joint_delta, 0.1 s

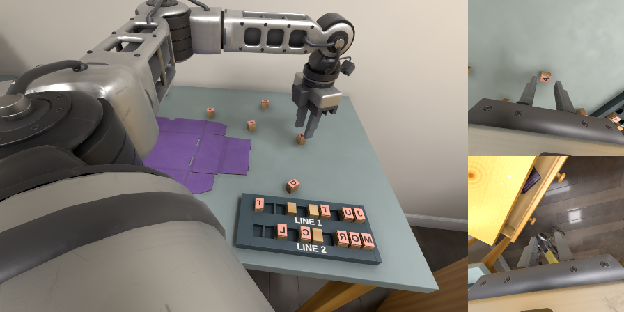R joints 94 97 -80 133 -81 101 -101, 270 -370 113, 0 0 -100, -68 -74 0, 34. L joints 93 56 -95 92 -88 88 16, 477 307 50, 0 0 -100, -33 -94 0, 34. Torso joints 310. Base. Head 54 46. Camera 87 65 384, 41 57 -72, 81 -58 0

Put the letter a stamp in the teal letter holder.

R500500500500500500500500 L493497498495496493508500 B500500500
